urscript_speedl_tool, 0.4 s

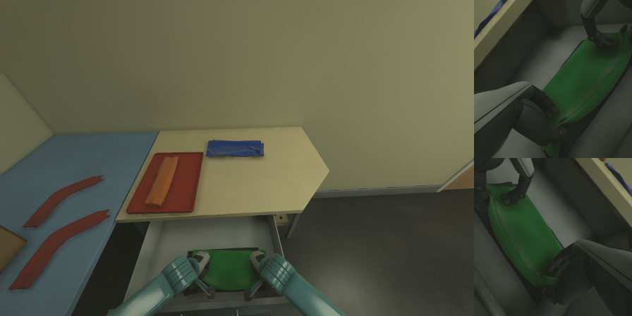R 76 727 189, 7 97 -22, -27 23 94, 27, tips 15 26 124, 21 68 125, 4 68 125. L -122 728 188, -4 97 -23, -17 -23 -96, 26, tips 15 -26 124, 21 -67 125, 4 -67 125. Base. Head 0 41. Camera 1387, 0 66 75, 100 0 0

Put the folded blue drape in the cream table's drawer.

speedl(in_tool([0.011, -0.025, 0.008, 0.17, 0.01, 0.00]), a=5) # right
rq_move(184) # right
set_thumb([0.000, 0.000, 0.000]) # right
set_index([0.000, 0.000, 0.000]) # right
set_middle([0.000, 0.000, 0.000]) # right
speedl(in_tool([0.008, 0.026, 0.007, -0.18, -0.01, 0.00]), a=5) # left
rq_move(187) # left
set_thumb([0.000, 0.000, 0.000]) # left
set_index([0.000, 0.000, 0.000]) # left
set_middle([0.000, 0.000, 0.000]) # left
set_base([0.000, 0.000, 0.000])
set_head([0.00, 0.00])
